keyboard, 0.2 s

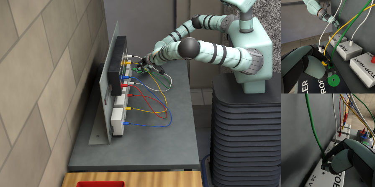R -69 1065 1892, -79 62 4, -5 0 -100, 3, tips 9 28 104, 14 49 105, 6 38 52. L -84 898 1632, -79 61 4, -5 0 -100, 2, tips 13 -29 104, 13 -50 105, 6 -38 53. Base. Camera 1117, -4 54 84, 100 7 0

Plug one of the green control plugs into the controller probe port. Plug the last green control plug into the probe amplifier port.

R> x3 thumb -2 -2 1 index -1 2 2 L> x2
